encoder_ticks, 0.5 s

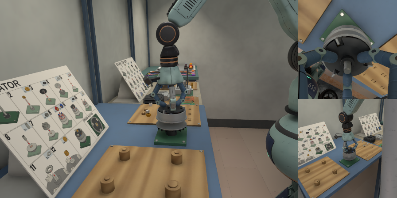R joints -20 18 116 -6 41 83, 386 137 105, -2 -3 -100, 52 -85 2, 40, tips 0 -28 133, 24 14 132, -24 14 132. Torso joints 287. Base. Camera 97 789 342, 48 -83 -27, -87 -49 -4
1821,2252,3371,1980,2514,2994,40,0,-28,133,24,14,132,-24,14,132,287,0,0,2048

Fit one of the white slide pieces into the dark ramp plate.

1819,2219,3357,1984,2561,2990,39,0,-28,133,24,14,132,-24,14,132,287,0,0,2048
